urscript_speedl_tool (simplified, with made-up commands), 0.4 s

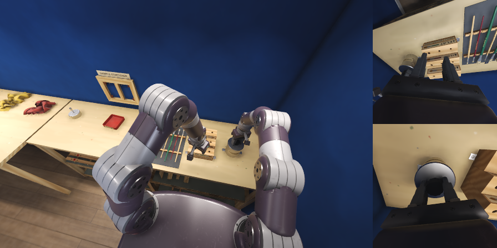R 321 762 483, 0 100 -1, -98 0 -18, 38. L 73 664 379, 15 97 20, -79 0 61, 40. Base. Head 12 50. Camera 1642, 0 77 64, 100 0 0

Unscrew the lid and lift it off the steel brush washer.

right: speedl(in_tool([0.000, 0.000, -0.001, 0.00, 0.01, -2.04]), a=5)
right: rq_move(178)
left: speedl(in_tool([0.000, 0.000, 0.000, 0.00, 0.00, 0.00]), a=5)
left: rq_move(146)
set_base([0.000, 0.000, 0.000])
set_head([0.00, 0.00])
